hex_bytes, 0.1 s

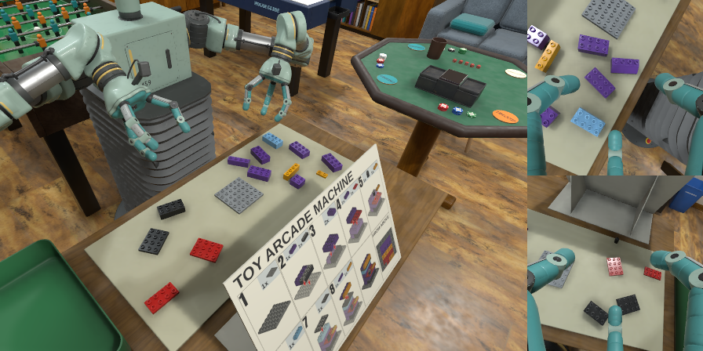R -190 412 519, 64 58 -49, -70 20 -69, 89, tips 0 -56 147, 44 25 147, -44 25 147. L 23 505 796, -28 84 -47, -86 -44 -26, 89, tips 0 56 146, 44 -25 147, -44 -25 147. Base. Camera 656, 3 69 72, 100 -5 0

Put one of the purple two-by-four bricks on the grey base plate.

7D783081E7B18028E06AF80080080080080080080080080085D8098977E776E7596AA8007E2802800800800800800800800800800
